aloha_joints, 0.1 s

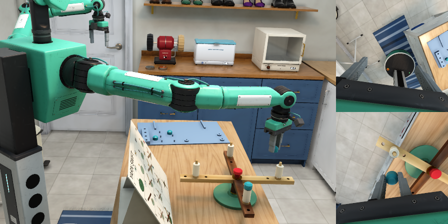R joints 77 80 -80 41 -90 88 -116, 422 -879 200, 0 1 -100, -97 23 0, 27. L joints 121 44 -102 96 -67 98 -129, 568 251 431, 0 0 -100, 0 -100 0, 110. Torso joints 727. Base. Camera -814 -1265 818, 75 55 -37, 60 -80 4
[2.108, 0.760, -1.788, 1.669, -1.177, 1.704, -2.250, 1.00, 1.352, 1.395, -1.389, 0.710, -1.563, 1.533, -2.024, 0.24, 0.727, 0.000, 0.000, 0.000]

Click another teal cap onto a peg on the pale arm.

[2.109, 0.758, -1.787, 1.665, -1.176, 1.706, -2.252, 1.00, 1.453, 1.302, -1.490, 0.410, -1.560, 1.539, -2.193, 0.00, 0.726, 0.000, 0.000, 0.000]
